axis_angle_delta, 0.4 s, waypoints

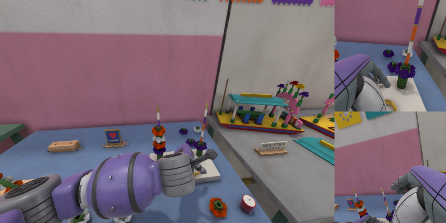R 311 -366 409, 17 76 -63, 98 -5 21, 96, tips 15 -12 123, 21 106 124, 4 106 125, -13 107 122. L 516 -155 87, 17 -62 -77, -98 -21 -4, 40, tips 15 -9 124, 15 -85 126, 7 -43 74, -10 -40 66. Base. Head -6 26. Camera 212 -10 448, 90 -9 -43, -10 -99 0

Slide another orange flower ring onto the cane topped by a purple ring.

right position: 0.0 0.0 0.0; thumb: 0.0 0.0 0.0
left position: -11.4 -2.5 -2.9; rotation: 0.55 0.10 -0.83 17.4; gripper: 4.0; thumb: 0.0 0.0 0.0; index: 0.0 0.0 0.0; middle: 0.0 0.0 0.0; ring: 0.0 0.0 0.0
base: 0.0 0.0 0.0
head: 0.1 0.1
